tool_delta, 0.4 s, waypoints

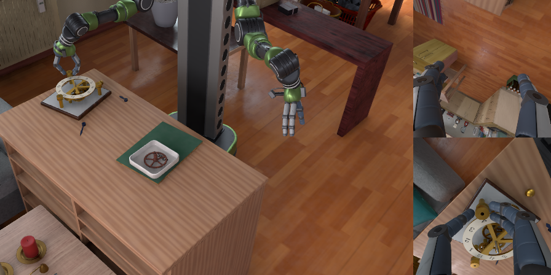R -559 1188 1734, 2 100 1, 98 -2 20, 26, tips 0 -22 146, 12 21 147, -12 21 147. L 348 1016 1205, 15 88 -45, 49 33 81, 126, tips 0 75 145, 12 -74 147, -12 -74 147. Base. Camera 2073, 3 67 74, 100 -4 0

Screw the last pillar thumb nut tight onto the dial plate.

R499499500501499477477t500512496i500490497m500490497 L500500500500500500500 B500500500
